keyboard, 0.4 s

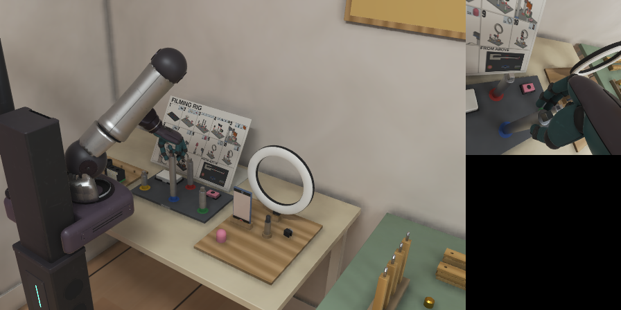R -203 843 1552, -1 100 0, 99 1 17, 27, tips 15 26 124, 23 68 126, 6 68 126, -10 40 65, -22 39 59. Base. Camera 1781, 1 47 88, 100 -2 0

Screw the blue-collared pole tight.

> a1 q44 x11 thumb 0 3 0 index 0 -9 0 middle 0 -7 0 ring 0 0 1
